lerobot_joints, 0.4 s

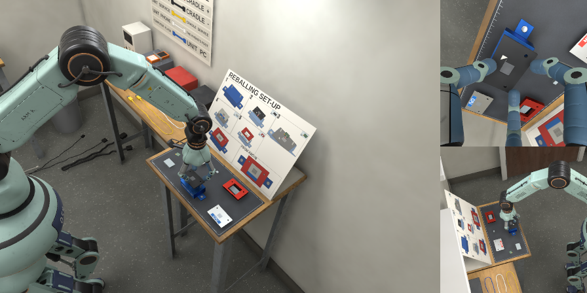R joints 1 39 93 -1 42 -22, 525 -12 66, -2 -1 -100, 93 38 -2, 50, tips 0 -34 145, 28 17 145, -28 17 145. Torso joints 291. Base. Camera 327 -696 939, 26 65 -72, 95 -32 6
{"j1.pos": 0.9, "j2.pos": 38.7, "j3.pos": 93.2, "j4.pos": -1.0, "j5.pos": 42.4, "j6.pos": -22.3, "grip.pos": 35, "thumb_x.pos": 0.0, "thumb_y.pos": -33.6, "thumb_z.pos": 145.5, "index_x.pos": 27.7, "index_y.pos": 16.8, "index_z.pos": 145.4, "middle_x.pos": -28.0, "middle_y.pos": 16.9, "middle_z.pos": 145.4, "t1.pos": 291.4, "forward.pos": 0.0, "left.pos": 0.0, "turn_left.pos": 0.0}

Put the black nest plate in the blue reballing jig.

{"j1.pos": 1.5, "j2.pos": 39.5, "j3.pos": 92.1, "j4.pos": 0.1, "j5.pos": 43.6, "j6.pos": -23.2, "grip.pos": 33, "thumb_x.pos": 0.0, "thumb_y.pos": -31.4, "thumb_z.pos": 145.5, "index_x.pos": 27.0, "index_y.pos": 15.8, "index_z.pos": 145.1, "middle_x.pos": -26.7, "middle_y.pos": 14.7, "middle_z.pos": 145.1, "t1.pos": 291.4, "forward.pos": -0.1, "left.pos": 0.0, "turn_left.pos": 0.0}
